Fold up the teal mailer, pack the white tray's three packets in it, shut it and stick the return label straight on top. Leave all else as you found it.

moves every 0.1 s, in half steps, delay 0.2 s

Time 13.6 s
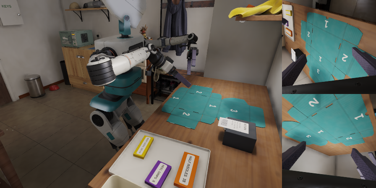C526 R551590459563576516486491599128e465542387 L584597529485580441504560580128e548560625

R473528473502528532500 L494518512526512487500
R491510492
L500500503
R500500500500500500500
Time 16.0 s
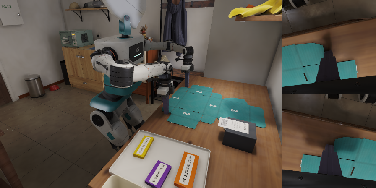C526 R531628449515599501545492589000e473550388 L582628538506599486555508583000e552564620

R514462527545514470500 L482466474452484523500
R517464535540508479500 L478466466463492524500
R521470540526498487500 L475470459475502517500
R525476541515494496500 L479476458489504511500
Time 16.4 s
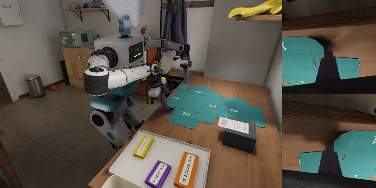C526 R533621453541588523546458578000e453554383 L579621534501589454544541579000e542562630

R526482546508496504500 L474482454499504508500
R530488551505496506500e568484512 L472490451503504508500e537502463
R532496551505496506500 L470498449505506506500e537502463
R530510551505496506500 L472510451503506508500e535512460
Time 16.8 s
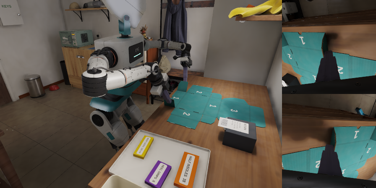C526 R538616462541585533543450575000e463553385 L574616524492585448543550575000e547563625

R527522547505494506500 L473520453503504508500
R524532540505494506500 L475532459503504508500
R519538534504496505500 L480538465502504506500
R513538523504496505500 L487538477502504506500
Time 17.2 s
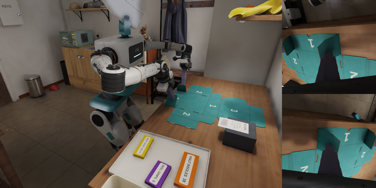C526 R545619473535586537543450575000e476555390 L568619514485586451543550575000e555566616

R508532514505496506500 L492534486502504506500
R505522506 L495524494502502503500
R499506498500500503500 L502504503504502502500
R482470464493498511500 L520468535513504500500
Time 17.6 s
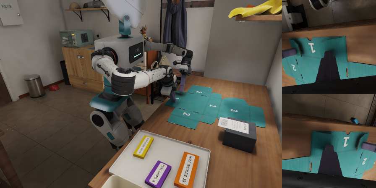C526 R547627477529586541543450575000e481558392 L565627509480586454543550575000e557569612

R465436423486496518500 L550434570523504497500
R479436392478496517500e466442486 L584436571528502491500
R509464373471498518500 L613466553529502485500
R550490376471500518500 L632492516528500483500
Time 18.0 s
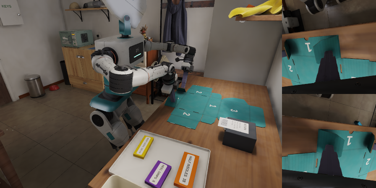C526 R543618467521591535546459579000e475550389 L573618518480591464545541579000e559564611

R582504387473500514500 L640504484525498483500
R596508392475500510500 L642508470522500483500e541476387
R595510397475500510500e569490545 L636510469521500481500
R575516418479496509500e564494546 L611516473518504484500
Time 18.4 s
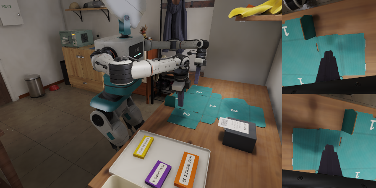C526 R556617441510598516549481585000e485547395 L601617520491598483549520585000e567559591

R557526437483492508500 L584526480515508490500
R549532446486492508500 L572532484515510493500
R539526459491492507500 L556526487512508493500
R520512480494496502500 L528512493
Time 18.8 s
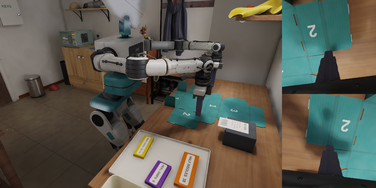C526 R571621425502600504546496589000e498548405 L623621515497600496553505584000e570558566

hold
hold
hold
R503526498 L501526502
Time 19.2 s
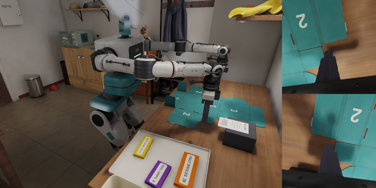C526 R575624421500600500544500590000e501549407 L628624514500600500556500583000e569558560

R506544501500498500500 L500544500
R510534513 L494536489
R513512520 L488512479
R508500514 L489500486
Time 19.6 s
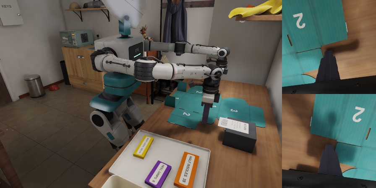C526 R575630421500600500543500590000e502553409 L628630514500600500555500583000e569561560

R505500509500500497500 L495500491497500500500
R505494509502500483500 L496492488483500495500
R505484509507500467500e440488440 L494484489469500489500
R506474513515502458500e419492429 L492476486457498491500
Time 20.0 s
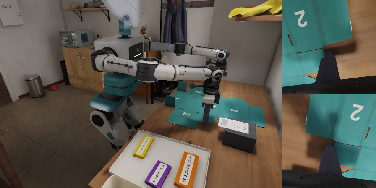C526 R577630422504600499544499590000e501553407 L627630512503600497555501584000e570561565

R508470519524504456500e412502434 L488470481449496497500
R511468524536510462500 L486468476447490511500
R513462530546516471500 L482466474450486524500
R516466536541508481500 L480468465463492524500
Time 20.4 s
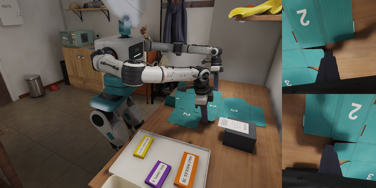C526 R577625424531595510544477587000e483553393 L626625511508595469552523583000e568566586

R521472542527498489500 L475474459476502519500e501502492
R525476544515496496500 L475476456489506511500
R527482547507496502500 L474482454499504508500
R528492549505494506500 L472490451503504508500
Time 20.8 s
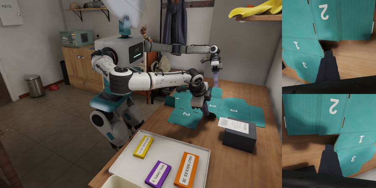C526 R581618431543585531543451576000e480556392 L622618504495585447543549576000e568567586

R530498551505494506500 L470498449505504506500
R530510551503496508500 L470510449505504506500
R527520547503496508500 L472522451503506508500
R522532541505496506500 L477532457503506508500
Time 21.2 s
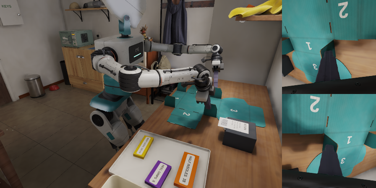C526 R587617442538586536542450576000e491557398 L616616493489586450542550576000e569566577

R519538534505496506500e531514529 L481538466503504508500
R514538524504496505500 L487538477503504508500
R510532515504496505500 L492534486502504506500
R503522508 L495524491502502503500
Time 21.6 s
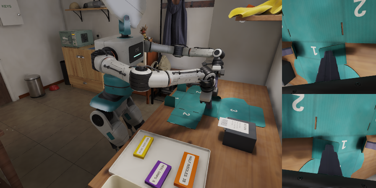C526 R592624451531586539543450575000e499560405 L611624485482586453542550575000e569569567

R500504500497496500500 L499504498502504499510
R490466490486480496500 L506460513500522484507
R480424480475460491511 L509416528501542472523e510450520
R470408485471450489500 L495400529500554467500e508442527
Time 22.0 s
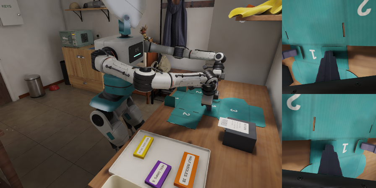C526 R592626452528587540540451578000e500560407 L610626484480587455546549574000e569568565

R460424498471446489526 L470416521499558470540
R447450514472444494500 L440456511495560474540
R433468525473444498540e492462496 L414488504490562477540
R424482532474444503540e494466499 L403504503490562480540
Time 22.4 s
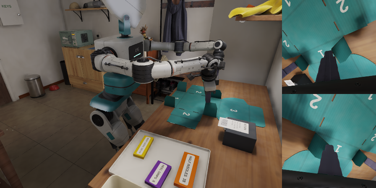C526 R585609450522593531503468595000e498549405 L607607489484591461581534547003e570559573

R418490534475444504540e494474499 L402504501490562480540
R416496536475442504540e496476501 L398508496489560483540
R415496534477442503540 L396512490486558486540
R413500535478442505540 L391522474484552490521
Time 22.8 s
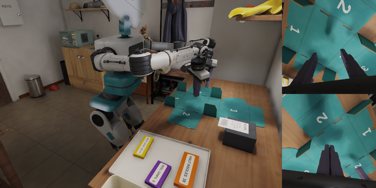C526 R568605457511598519462487591023e497542404 L586607489482591463598520501085e569563582

R413504535479442506540 L387532459484546492514
R414512532482440506522 L383536455483544495500e497532480
R417516527487444506500 L391532458485540497500e497526477
R447512516494466505500 L433520474490524497500
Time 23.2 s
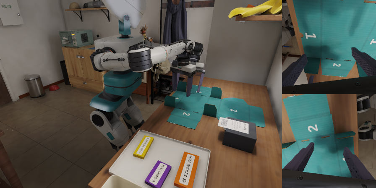C526 R548605465503600505425499566094e497539405 L561613482475588461592510462128e568570581

R482506506 L477506490
hold
hold
R500498500500500500500
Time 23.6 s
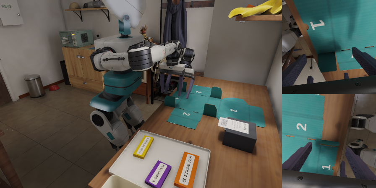C526 R539608467500600500413500549094e497539405 L549616478470587460585505448128e568572578

L501500502
hold
L501500502
hold
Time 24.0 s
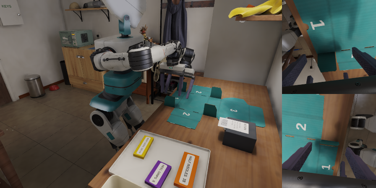C526 R539607467500600500413500549094e497539405 L549616478470586460586505448128e568572579

hold
hold
R500518500 L500540500
R500534500 L498574501
R500540500 L497566502
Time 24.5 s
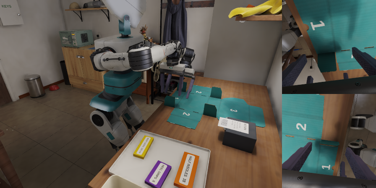C526 R539610467500600500413500549094e497540405 L549622478470587460585506448128e567574579

R498540501 L497538502
R498540501e504512502 L497526502
R502538499 L495530504
R509522495 L495530504
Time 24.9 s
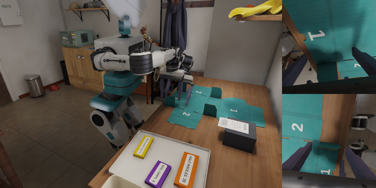C526 R539619468500600500413500549094e498544405 L549628478472586457586502449127e566578581

R514508492
R515502490 L495528504
R517498489
R521486488
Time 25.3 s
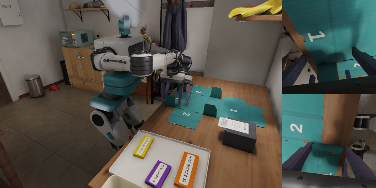C526 R541620467500600500413500549094e498545405 L549628478474586456586500449127e565578582

R526472487
R536466482
R543468477499500498491
R544474475
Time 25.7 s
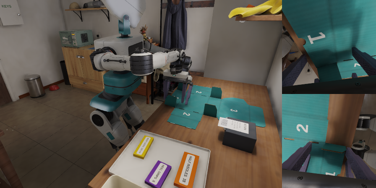C526 R546614464499600501413499549096e498544406 L549628478475586456586499449128e565578582

R545480477499500498482
R547490476
R549500474498500497491
R545508477
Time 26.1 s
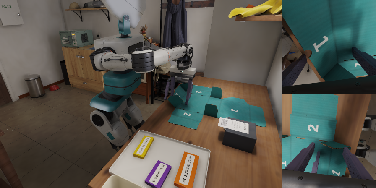C526 R553610460498600501413498549079e500542408 L550628478475586456586499449128e565578582

R543514477
R541520478e506502508
R538524480
R530522484
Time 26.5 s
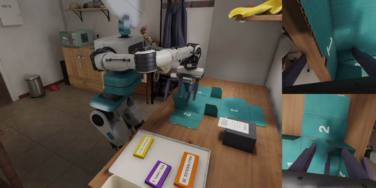C526 R562611456499600500413499549070e503543411 L550628478475586456586499449128e565578582

R520520487 L494522505
R512514493 L500504500
R506510495 L514484492
L547480473
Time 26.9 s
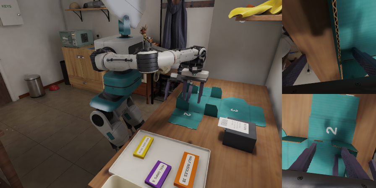C526 R566613454499600500413499549071e504544412 L550628478473586457586501449128e566578581

L575484456
L573496458
L555508467e502490460
L530528484
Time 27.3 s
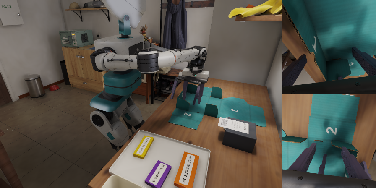C526 R566613454499600501413498549071e504544412 L564625470470586460585506448128e567576570

R508504494499500496519 L508540497
R534478478494500489500 L497534502
R566456458491502482537
R589476445487500477500
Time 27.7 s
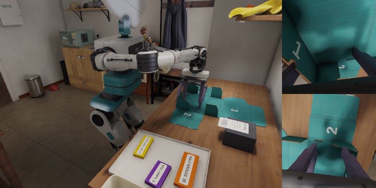C526 R569611452502600499413502549070e505543413 L566628468472586457586502448127e567576569

R594518441485500474500e510506513
R571574454488500479500e508530504
R540606473492500486500e507550499
R519578488e502534499
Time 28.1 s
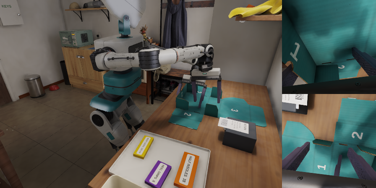C526 R586614441518598490415521548108e507545415 L566628468473586457586501449127e567577570

R506530498
hold
hold
hold
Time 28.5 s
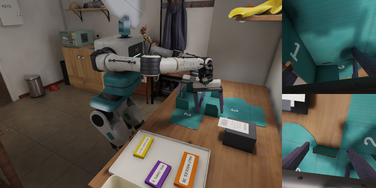C526 R588623440521597488416524548108e507549415 L566628468473586456586501449127e567577570

hold
R503506498
R505506496
hold
R504504499
hold
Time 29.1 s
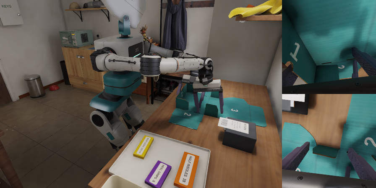C526 R588624439521597488415524548108e507550415 L566628468473586456586501449127e567577570

hold
R492502506502498499492
R481498512501496502482
R481482512505498509500
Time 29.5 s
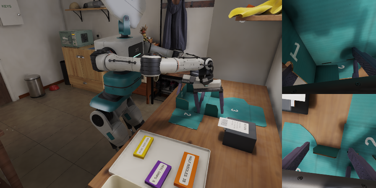C526 R588624440521597488415524547108e507550415 L566628468473586456586501449127e567577570

R485466510508500517470
R481460512512500521500
R469468522514498524481
R464474526513498523500
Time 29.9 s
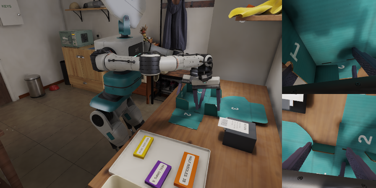C526 R585617441515599492414517548080e508547416 L566628468473586456586501449127e567577570

R460486527510498520491
R460494527506498513500
R457504526e489492486
R457512526
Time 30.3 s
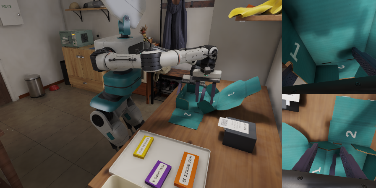C526 R578610446503600499412503548062e508545416 L566628468473586456586501449127e567577570

R457516526
R460520524
R463522521
R471522515
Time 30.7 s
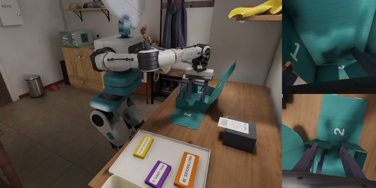C526 R569611452502600499412502547061e504544412 L566628468473586456586501449127e567577570

R479522512
R480528510
R485534507503500508491
R489534506
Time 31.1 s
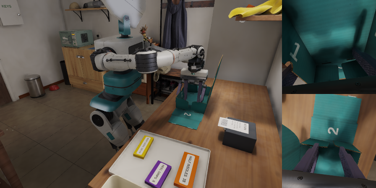C526 R566612453503600498412504548057e503544411 L566628468474586456586500449128e567577570

R491534505 L500520503
L498482507
R494528502 L499436518509498505494
L513402549508490501500e513442533
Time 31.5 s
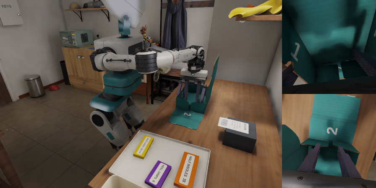C526 R566613454501600499412501548046e503545411 L566628469473586457586501448128e567576570

L531406585512480496472
L550434603520464497500
L563462606527450502472
L573478606531440507500
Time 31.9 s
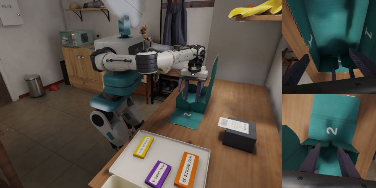C526 R566613454501600499412501548046e503545411 L571609482479590461591504459100e569564581

L577486607533436507469
L577490607533434507500e495464532
L578496606532434505473
L584514600528432503500
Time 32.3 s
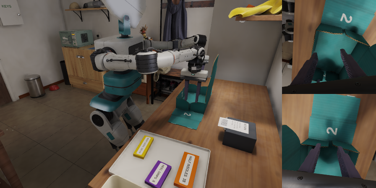C526 R566613454501600500412501548046e503545411 L586604505490596475599512506048e568557591

L590534592524430499479
L592542588522430495500
L586548587520432497495
L563572583515444496500e492514522
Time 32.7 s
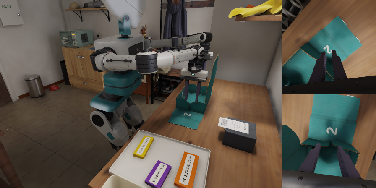C526 R566613454501600500412501548046e503545411 L607609530498600493578506562003e567556594

L536590571508458497500
L517564540503478498500
L507524512502494499500
hold
